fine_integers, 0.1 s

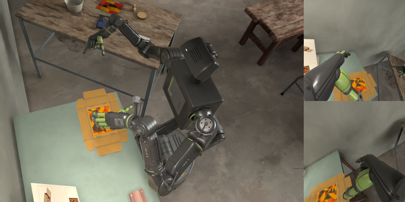R 423 -427 228, 30 76 -58, 82 -52 -25, 72, tips 15 -12 123, 16 105 124, 6 44 75, -10 40 66, -21 39 60. L 437 44 383, -11 -78 -62, -99 6 9, 96, tips 15 36 106, 21 -130 107, 4 -131 108, -13 -131 105, -31 -125 84. Base. Camera 601 602 1371, -29 -47 -83, -94 32 15
42291,-42662,22791,-21175,-9965,-8840,7201,1512,-1229,12299,1557,10548,12381,650,4395,7455,-1003,4003,6608,-2101,3885,6000,43729,4405,38265,16332,-16667,6948,9600,1483,3639,10630,2107,-12960,10682,381,-13065,10792,-1272,-13053,10469,-3063,-12493,8351,0,0,0

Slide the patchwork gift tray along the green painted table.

45593,-39058,19398,-20866,-11170,-7718,7143,1492,-1200,12307,1572,10564,12422,624,4399,7515,-1013,4008,6650,-2069,3886,5991,43705,4408,38255,16318,-16666,6955,9600,1473,3658,10612,2100,-12964,10675,389,-13083,10783,-1265,-13056,10462,-3044,-12511,8358,-7,-5,1
